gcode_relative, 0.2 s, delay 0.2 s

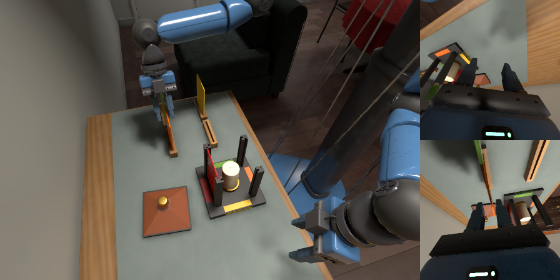R 637 -40 157, -2 43 -90, -100 -4 0, 28. L 421 389 162, 29 -18 -94, 53 85 0, 56. Base. Camera 632 480 661, -16 -61 -78, -97 25 0

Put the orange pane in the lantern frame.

T1 G91 G1 X-0.1 Y0.0 Z-9.4
